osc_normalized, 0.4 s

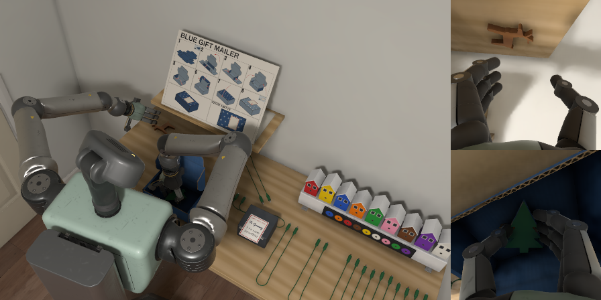R 448 36 812, 0 1 -100, 49 87 1, 36, tips 0 -29 144, 23 19 145, 0 24 146, -23 29 147. L 759 305 893, 70 -15 -70, 20 98 -1, 79, tips 0 49 145, 23 -47 147, 0 -47 147, -23 -47 147. Base. Camera -430 -481 2243, 62 21 -75, 36 -93 3

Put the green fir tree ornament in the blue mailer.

[0.000, 0.000, 0.000, 0.000, 0.000, 0.000, 0.40, 0.000, -0.070, 0.013, 0.000, 0.007, 0.000, 0.000, 0.033, 0.007, 0.000, 0.092, 0.022, -0.002, -0.003, 0.001, 0.000, 0.000, 0.000, -0.25, 0.000, 0.000, 0.000, 0.000, 0.000, 0.000, 0.000, 0.000, 0.000, 0.000, 0.000, 0.000, 0.000, 0.000, 0.000]
